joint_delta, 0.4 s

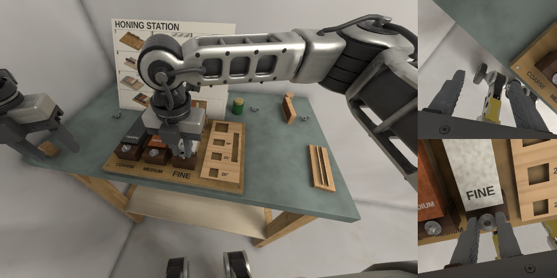R joints 95 9 -90 102 -86 90 -72, 351 39 80, 1 0 -100, -26 -97 0, 22. L joints 122 74 -114 122 -79 92 -119, 350 309 112, 0 0 -100, 26 -97 0, 58. Torso joints 389. Base. Head -5 48. Camera 118 -7 380, 66 -6 -75, -9 -100 0

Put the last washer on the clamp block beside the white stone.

R487500487503484488502478 B500500500
